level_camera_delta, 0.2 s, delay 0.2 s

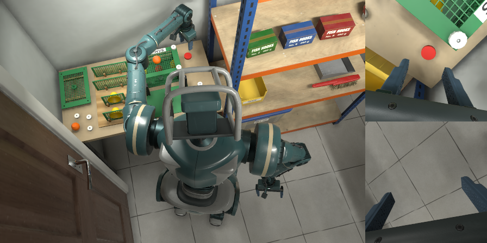R 382 1771 303, 19 92 -33, -96 24 12, 110. L -51 1277 953, 1 100 -1, -62 1 79, 55. Base. Camera 2205, -5 92 39, 100 5 0

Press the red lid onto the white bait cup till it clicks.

R500500500 L503559512501500500500 B500500500
